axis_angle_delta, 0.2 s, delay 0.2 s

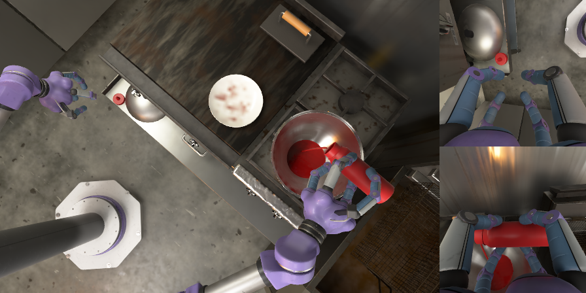R 895 -628 1119, 97 1 -26, -18 -66 -73, 66, tips 0 -44 177, 40 -7 176, -6 42 177, -42 9 177. L 555 205 770, 27 -13 -95, -76 -64 -13, 58, tips 0 39 179, 38 0 179, 0 -39 179, -39 0 179. Camera 655 -412 1888, 9 9 -99, 66 -75 -1

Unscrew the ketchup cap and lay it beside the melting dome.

right position: -0.1 0.3 0.1; rotation: -1.00 0.07 0.00 1.4; gripper: 5.1; thumb: 0.0 2.0 -0.8; index: -2.8 0.7 -1.3; middle: 0.7 -3.1 -1.4; ring: 3.2 -0.9 -1.4
left position: 0.0 0.0 0.0; thumb: 0.0 0.0 0.0; index: 0.1 0.0 0.0; middle: 0.0 0.0 0.0; ring: 0.0 0.0 0.0
